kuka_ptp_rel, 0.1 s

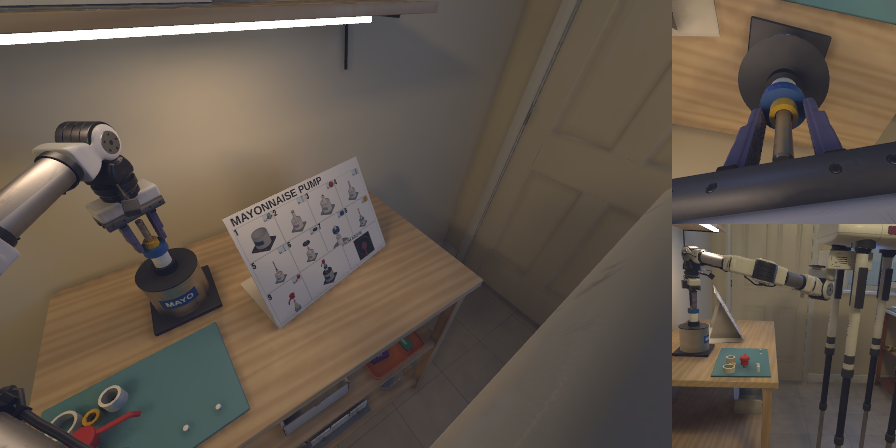R joints -43 102 85 78 79 97 121, 830 33 224, 0 0 -100, -39 92 0, 41. Torso joints 690. Base. Camera 239 -49 641, 62 -44 -65, -58 -82 0

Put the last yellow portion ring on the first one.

PTP_REL {A1 -0.26, A2 0.47, A3 -0.43, A4 0.39, A5 -0.44, A6 0.42, A7 -0.27}
GRIP(33.5)
